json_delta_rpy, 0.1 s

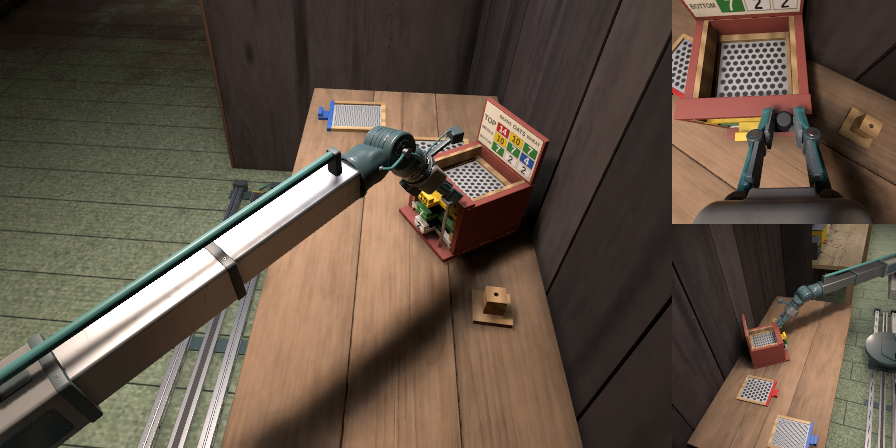R 768 779 186, 59 37 -71, 53 -85 0, 24. Base. Camera 618 -25 868, -8 71 -70, 99 11 -1

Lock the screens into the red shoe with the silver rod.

{"arm": {"position": {"x": 0.0, "y": -0.1, "z": 0.4}, "rotation": {"roll": 0.0, "pitch": -0.2, "yaw": 0.1}, "grip": 0.41}}
